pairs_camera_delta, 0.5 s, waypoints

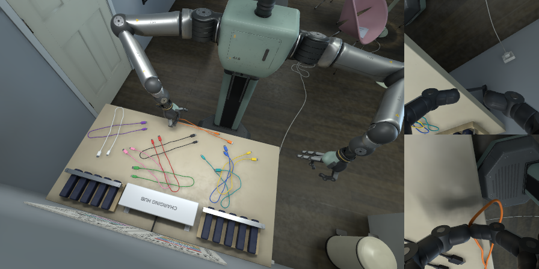R -148 -76 1089, 21 47 86, 37 -85 37, 0, tips 0 -10 129, 23 88 140, 0 5 131, -23 88 140. L 536 177 870, -25 57 78, 58 74 -36, 25, tips 0 22 129, 23 -103 129, 0 -21 131, -23 -103 129. Base. Camera 966, 5 -46 -89

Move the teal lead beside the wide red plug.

R: position x=-15 y=+6 z=+19 rotation rx=-0.1 ry=-0.1 rz=+0.1 thumb thumb_x=+0 thumb_y=+2 thumb_z=-2 index index_x=+0 index_y=+0 index_z=+0 middle middle_x=+0 middle_y=-4 middle_z=-3 ring ring_x=+0 ring_y=+0 ring_z=+0 | L: position x=+0 y=+0 z=+0 rotation rx=+0.3 ry=+0.7 rz=+0.3 grip=-1 thumb thumb_x=+0 thumb_y=+0 thumb_z=+1 index index_x=+0 index_y=-1 index_z=+0 middle middle_x=+0 middle_y=+0 middle_z=+0 ring ring_x=+0 ring_y=+0 ring_z=+0 | base forward=+0 left=+0 turn_left=+0.0
